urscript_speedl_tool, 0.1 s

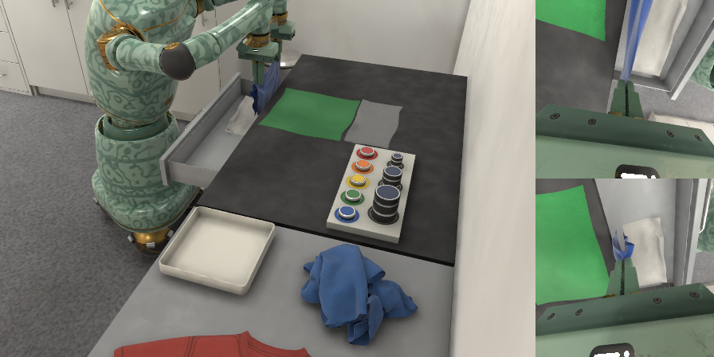R -31 693 1394, -1 100 0, -95 -1 32, 2. L 27 690 1560, 0 100 1, -95 0 32, 2. Base. Camera 1553, 0 61 79, 100 0 0

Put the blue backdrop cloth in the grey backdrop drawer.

speedl(in_tool([-0.001, -0.005, 0.086, 0.00, 0.00, 0.00]), a=5) # right
rq_move(242) # right
speedl(in_tool([0.005, 0.002, 0.087, 0.00, 0.00, 0.00]), a=5) # left
rq_move(255) # left
set_base([0.000, 0.000, 0.00])
